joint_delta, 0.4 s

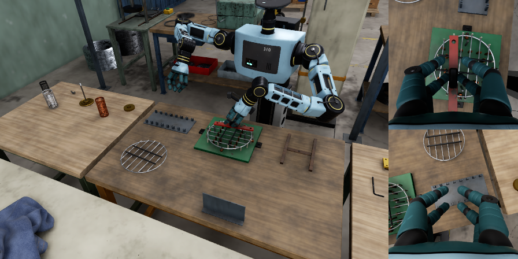R joints 26 97 -18 140 74 -70 145, 431 -308 204, 55 -2 -84, -4 -100 0, 15, tips 19 -16 131, 19 16 131, -19 16 131, -19 -16 131. L joints 55 38 -55 115 -107 81 -97, 450 27 139, 15 -49 -86, -96 -30 0, 28, tips 19 22 131, 19 -22 131, -19 -13 130, -19 14 130. Torso joints 709. Base. Camera 1327 502 871, -62 -49 -61, -58 81 -6

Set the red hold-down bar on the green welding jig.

R501499501500502499499499t500500500i500500500m500501500r500500500 L469457461509460483484499t500500500i500500500m500515494r500486494 T499 B500500500
